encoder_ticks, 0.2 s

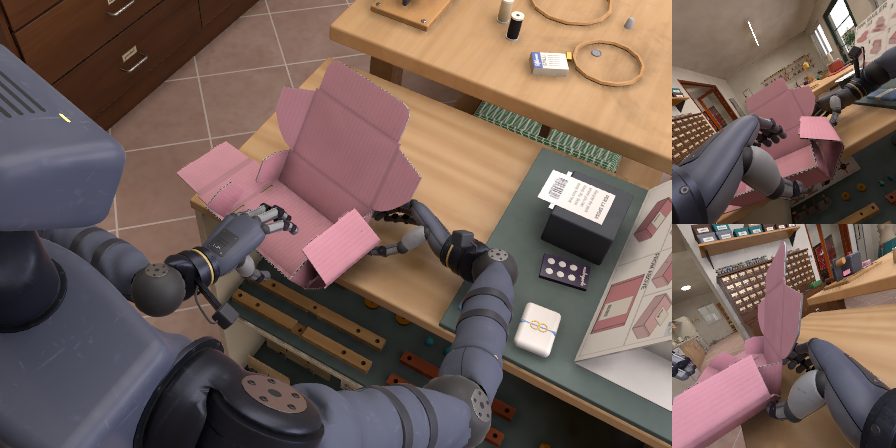R joints 43 25 -46 48 130 -66 -35, 586 -88 842, -41 82 -41, 83 52 20, 61, tips 15 9 125, 21 84 125, 4 85 125, -13 85 121, -27 87 109. L joints 37 31 -88 130 -35 -85 88, 430 8 890, 57 -20 -79, -80 6 -59, 71, tips 15 -4 125, 21 -89 126, 4 -90 125, -13 -90 121, -28 -92 108. Torso joints 687. Base. Camera -100 -395 1800, 54 30 -78, 52 -86 3
2543,2336,1525,2599,3533,1301,1650,61,15,9,125,21,84,125,4,85,125,-13,85,121,-27,87,109,2464,2398,1051,3523,1653,1084,3045,71,15,-4,125,21,-89,126,4,-90,125,-13,-90,121,-28,-92,108,687,0,0,2048

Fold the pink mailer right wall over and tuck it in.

2543,2335,1522,2603,3529,1306,1654,60,15,10,125,21,84,125,4,84,125,-13,85,121,-27,87,109,2461,2399,1052,3498,1641,1107,3061,71,15,-4,125,21,-90,126,4,-90,125,-13,-90,121,-28,-92,108,687,0,0,2048
